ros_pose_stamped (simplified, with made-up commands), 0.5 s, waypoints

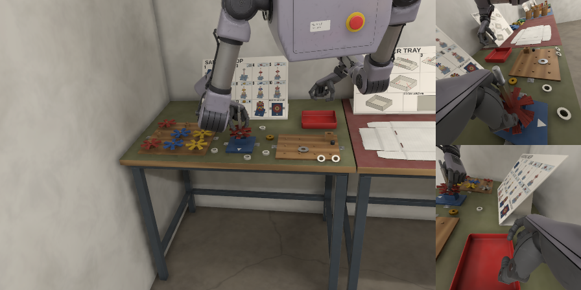R 482 -153 867, -34 22 -92, 62 78 -5, 21, tips 15 22 108, 23 71 109, 5 43 74, -11 40 66, -27 37 59. L 321 233 857, -33 -11 -94, -42 91 4, 19, tips 15 -23 124, 22 -68 125, 5 -45 63, -12 -42 56, -28 -40 51. Base. Camera -994 308 1494, 88 2 -47, -4 -99 -10
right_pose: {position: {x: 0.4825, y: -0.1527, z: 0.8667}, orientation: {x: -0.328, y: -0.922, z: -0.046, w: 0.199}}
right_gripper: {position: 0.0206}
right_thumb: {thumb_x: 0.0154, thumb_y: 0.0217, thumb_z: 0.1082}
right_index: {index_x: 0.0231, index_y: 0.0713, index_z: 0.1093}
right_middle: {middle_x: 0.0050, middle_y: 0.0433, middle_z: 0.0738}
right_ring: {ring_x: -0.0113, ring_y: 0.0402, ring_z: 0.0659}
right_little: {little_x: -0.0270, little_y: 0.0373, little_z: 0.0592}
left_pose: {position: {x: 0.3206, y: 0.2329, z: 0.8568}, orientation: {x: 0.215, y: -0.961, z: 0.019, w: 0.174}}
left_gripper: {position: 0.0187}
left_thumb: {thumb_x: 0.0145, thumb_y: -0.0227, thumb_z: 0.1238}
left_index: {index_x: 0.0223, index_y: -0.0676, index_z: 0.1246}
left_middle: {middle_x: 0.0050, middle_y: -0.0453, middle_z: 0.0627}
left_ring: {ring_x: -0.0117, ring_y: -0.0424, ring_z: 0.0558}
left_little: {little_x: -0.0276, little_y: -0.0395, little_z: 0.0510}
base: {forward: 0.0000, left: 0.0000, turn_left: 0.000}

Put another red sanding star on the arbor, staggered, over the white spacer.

right_pose: {position: {x: 0.4825, y: -0.1522, z: 0.8665}, orientation: {x: -0.328, y: -0.922, z: -0.047, w: 0.200}}
right_gripper: {position: 0.0210}
right_thumb: {thumb_x: 0.0148, thumb_y: 0.0209, thumb_z: 0.1085}
right_index: {index_x: 0.0231, index_y: 0.0713, index_z: 0.1092}
right_middle: {middle_x: 0.0050, middle_y: 0.0433, middle_z: 0.0739}
right_ring: {ring_x: -0.0116, ring_y: 0.0405, ring_z: 0.0652}
right_little: {little_x: -0.0273, little_y: 0.0377, little_z: 0.0589}
left_pose: {position: {x: 0.3208, y: 0.2326, z: 0.8534}, orientation: {x: 0.215, y: -0.961, z: 0.018, w: 0.172}}
left_gripper: {position: 0.0034}
left_thumb: {thumb_x: 0.0171, thumb_y: -0.0368, thumb_z: 0.1215}
left_index: {index_x: 0.0213, index_y: -0.0543, index_z: 0.1219}
left_middle: {middle_x: 0.0050, middle_y: -0.0451, middle_z: 0.0632}
left_ring: {ring_x: -0.0117, ring_y: -0.0434, ring_z: 0.0558}
left_little: {little_x: -0.0276, little_y: -0.0405, little_z: 0.0510}
base: {forward: -0.0002, left: 0.0000, turn_left: 0.000}
